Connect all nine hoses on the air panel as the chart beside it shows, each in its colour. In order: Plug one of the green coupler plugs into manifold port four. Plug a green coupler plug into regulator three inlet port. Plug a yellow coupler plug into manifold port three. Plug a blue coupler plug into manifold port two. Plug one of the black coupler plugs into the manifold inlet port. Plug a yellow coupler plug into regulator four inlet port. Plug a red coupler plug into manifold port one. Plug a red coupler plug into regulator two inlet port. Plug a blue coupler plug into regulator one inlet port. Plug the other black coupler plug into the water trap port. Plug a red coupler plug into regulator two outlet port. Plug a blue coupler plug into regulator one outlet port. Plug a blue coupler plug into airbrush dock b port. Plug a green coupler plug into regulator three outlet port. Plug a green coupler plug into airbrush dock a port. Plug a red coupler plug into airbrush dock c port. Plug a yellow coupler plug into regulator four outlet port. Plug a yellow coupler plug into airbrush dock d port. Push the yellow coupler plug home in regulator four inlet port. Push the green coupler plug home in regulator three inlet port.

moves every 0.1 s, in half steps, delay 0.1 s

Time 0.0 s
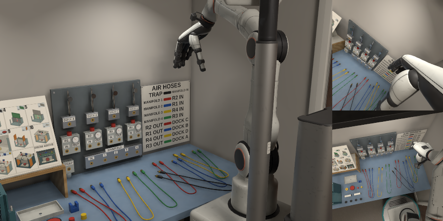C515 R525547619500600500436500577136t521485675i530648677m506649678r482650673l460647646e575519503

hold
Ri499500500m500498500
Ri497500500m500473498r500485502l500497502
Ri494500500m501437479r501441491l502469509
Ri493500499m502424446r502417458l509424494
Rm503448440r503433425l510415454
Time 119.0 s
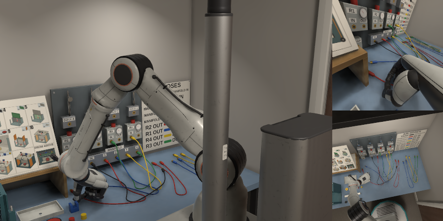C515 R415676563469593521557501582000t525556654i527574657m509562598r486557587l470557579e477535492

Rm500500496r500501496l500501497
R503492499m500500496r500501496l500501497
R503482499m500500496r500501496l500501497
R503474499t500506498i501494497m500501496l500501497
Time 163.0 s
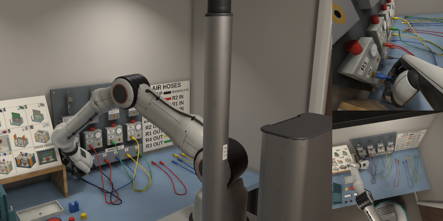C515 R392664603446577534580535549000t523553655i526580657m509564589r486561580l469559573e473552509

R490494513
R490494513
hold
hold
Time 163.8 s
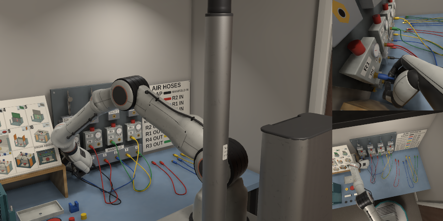C515 R391664604445577534580535549000t522554654i526580658m509564589r486561580l469559573e473553510

R502494496
hold
hold
hold
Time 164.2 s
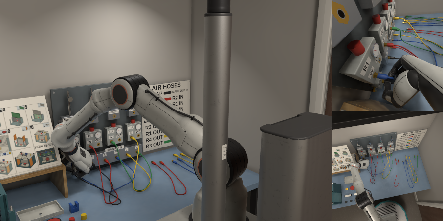C515 R391664604445576534580535549000t523554655i526580658m509564589r486561580l469559573e473553509

R503496499
Rt503512493i503487491m500499503r500499502l501499502
Rt502499499i500500497m499499508r500499505l501498507
Rt502490502i499510499m500497512r500495510
Rt501488502i499511499m500499507r500497510l501498509
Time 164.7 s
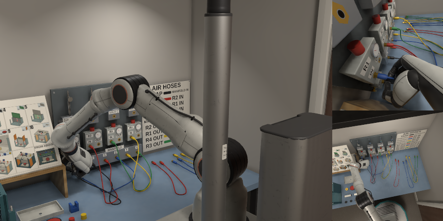C515 R391664604445576534580535549000t525551654i526582656m509561597r486558586l470557578e473552509

Rt500490500i499511500m500500503r500499507l500499506
R503500499t500497499i499507501m500500503r500500503l500499503
Rt500500499m500501505r500500502l500500501
R505498498i499502501
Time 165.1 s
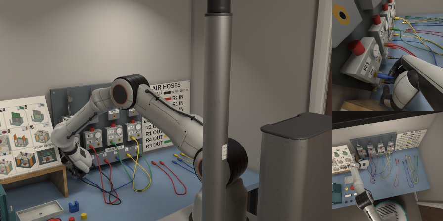C515 R391664603445576534580535549014t525542655i524593656m509561603r486557593l470556584e473552509

R512494492i499500501
R520488485
R529478476i500499500
R537466471i500497499
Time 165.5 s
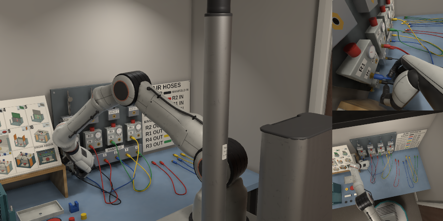C515 R394662600445576534580535549014t524542655i524594657m509562605r486557594l470556584e476547507

R545450468
R552438467
R562428469i500499500
R575420475i500499500
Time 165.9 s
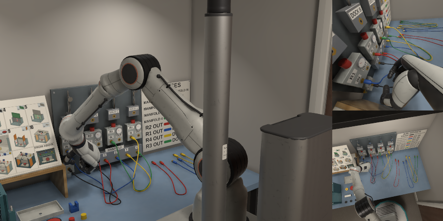C515 R405649593445576535579536549013t524542655i524591656m509562605r486557594l470556584e485532501

R589430498
R598450526499498497500
R597482552502492495500
R594502569507484490500
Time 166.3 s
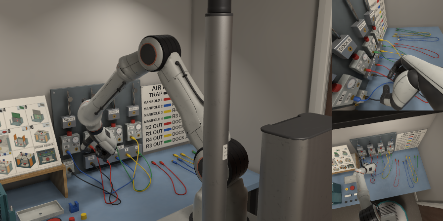C515 R423638595445576534579535551013t524543655i524591657m509562605r486557594l470556584e497522497

R592510574511476485500
R594508579515470482500
R589504575516468483500
R584500571518468484500
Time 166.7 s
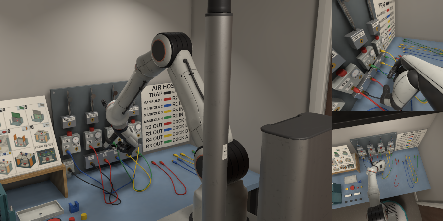C515 R445641613447580528567520571013t524543655i524591657m509562605r486557594l470556584e508520504

R573496561519474487500
R562496552516480490500
R555494549514482493500
R554494546511484494500
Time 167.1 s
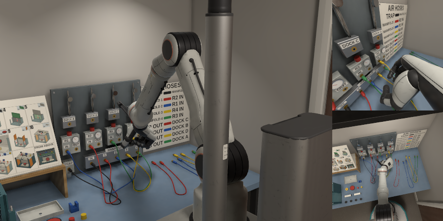C515 R458641624449582527555507583013t524543655i524591657m509562605r486557594l470556584e513520508

R556494547509488495500
R555492549508492497500
R558494550507494499500
R570502560
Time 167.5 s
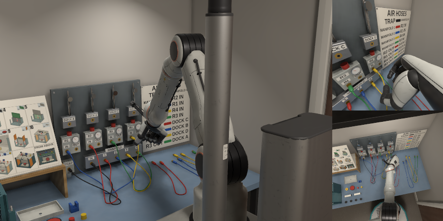C515 R472640636449582526546500589013t524543655i524591657m509562605r486557594l470556584e520522514

R575514567503500499500
R556538551
R529556528
R515564516
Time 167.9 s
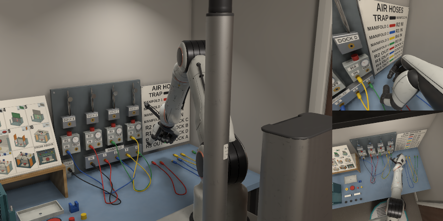C515 R484648647449582526545500589013t524543655i524591657m509562605r486557594l470556584e523529523

R504572506
R496576498
R494566495
R494550495
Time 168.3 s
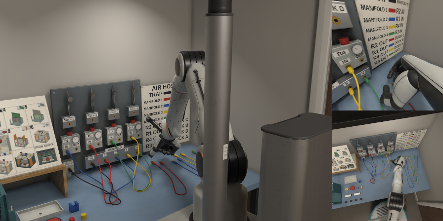C515 R484664647449582526545500589013t524543655i524591657m509562605r486557594l470556584e522537531

R497538497500502500500
R499526497
hold
hold
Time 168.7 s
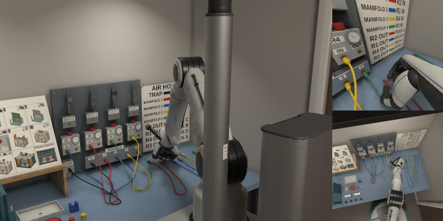C515 R483670647449582527546500589013t524543655i524591657m509562605r486557594l470556584e521541534

R501498498
hold
R500500500
R501504503500498500500
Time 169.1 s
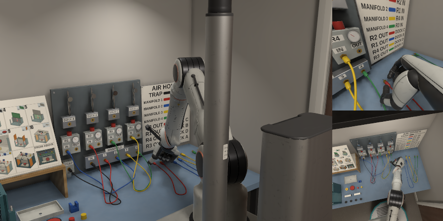C515 R483670647449582527546500589013t524543655i524591657m509562605r486557594l470556584e520541534

R500510504
R501514503
R501516498
R502520496
